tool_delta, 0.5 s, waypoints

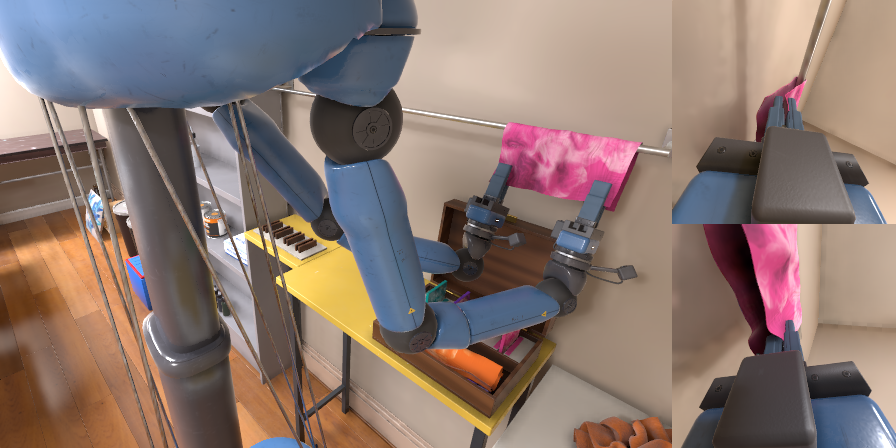R 494 254 671, 29 -92 25, -69 -38 -61, 6. L 368 262 802, 32 -90 28, -67 -43 -60, 6. Base. Camera 693, 0 44 90, 100 -1 0

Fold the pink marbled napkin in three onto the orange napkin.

R498509494522491485494 L500505496523489483494 B500500500
